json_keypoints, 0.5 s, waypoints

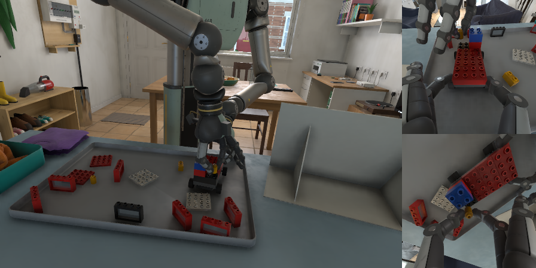R 548 -289 93, 8 12 -99, -21 97 10, 11, tips 0 -16 145, 23 89 140, 0 13 147, -23 86 141. L 451 -214 50, 60 -67 -44, -77 -64 -7, 58, tips 0 40 145, 23 -89 140, 0 -36 146, -23 -88 141. Base. Camera 984 -638 410, -76 52 -38, 54 84 6
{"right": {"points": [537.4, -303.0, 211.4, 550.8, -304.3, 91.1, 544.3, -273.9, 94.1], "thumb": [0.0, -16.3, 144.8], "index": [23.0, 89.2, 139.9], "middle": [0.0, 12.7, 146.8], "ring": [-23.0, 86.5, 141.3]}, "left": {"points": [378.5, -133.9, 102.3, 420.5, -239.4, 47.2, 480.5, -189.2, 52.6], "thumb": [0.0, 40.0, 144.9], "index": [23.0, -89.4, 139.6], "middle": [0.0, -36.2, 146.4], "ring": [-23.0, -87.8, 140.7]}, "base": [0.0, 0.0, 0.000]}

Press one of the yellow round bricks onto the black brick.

{"right": {"points": [537.5, -303.0, 211.4, 549.6, -298.9, 91.7, 545.4, -279.4, 93.6], "thumb": [0.0, -11.2, 142.9], "index": [23.0, 90.7, 139.1], "middle": [0.0, 4.8, 144.3], "ring": [-23.0, 86.4, 141.4]}, "left": {"points": [378.5, -133.6, 100.2, 426.2, -234.4, 45.6, 474.8, -193.7, 50.0], "thumb": [0.0, 28.0, 143.7], "index": [23.0, -82.1, 143.7], "middle": [0.0, -19.7, 143.4], "ring": [-23.0, -88.1, 139.3]}, "base": [-0.2, 0.0, 0.000]}
